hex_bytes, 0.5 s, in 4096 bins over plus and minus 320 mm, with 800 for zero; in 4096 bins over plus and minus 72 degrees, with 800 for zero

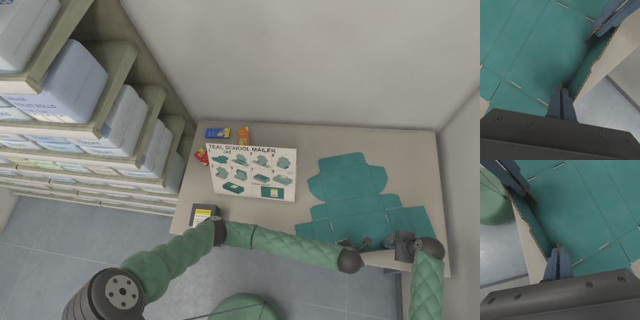R 362 1264 168, -32 92 22, 19 -17 97, 3. L 222 1264 153, 25 92 29, 41 17 -89, 3. Base. Camera 1325, -17 89 42, 98 19 0

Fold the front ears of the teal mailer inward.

79D8EB7CB62F84ECBBFFF77D72C7BB9F08422FEFFF800800800
